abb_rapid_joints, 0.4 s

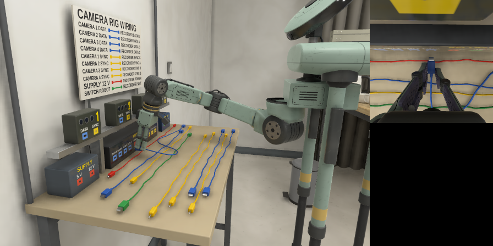R joints 43 97 -73 104 87 -98 61, 759 75 53, 27 0 -96, 0 -100 0, 17. Torso joints 580. Base. Camera 336 999 381, 25 -94 -23, -97 -26 0
MoveAbsJ [43.1,96.7,-72.6,104.3,87.1,-97.8,61.0], vmax, fine, tool0;
g_MoveTo 17.1;
Set_torso [579.8];
Set_base [0.0,0.0,0.0];

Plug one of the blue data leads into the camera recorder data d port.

MoveAbsJ [41.7,97.3,-73.5,100.3,87.3,-96.8,58.7], vmax, fine, tool0;
g_MoveTo 0.0;
Set_base [0.1,0.0,0.0];
